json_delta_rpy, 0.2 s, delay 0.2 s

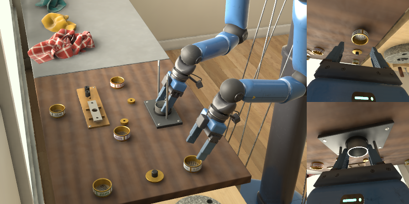R 423 -60 41, 47 -1 -88, 2 100 0, 57. L 419 261 79, 47 -1 -88, 2 100 0, 80. Base. Camera 914 1334 1028, -26 -79 -55, -95 31 0

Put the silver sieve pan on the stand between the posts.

{"right": {"position": {"x": -0.2, "y": -0.9, "z": -0.2}, "grip": 0.76}, "left": {"position": {"x": 2.7, "y": 3.1, "z": -15.1}, "rotation": {"roll": 0.0, "pitch": 0.0, "yaw": -0.6}}}
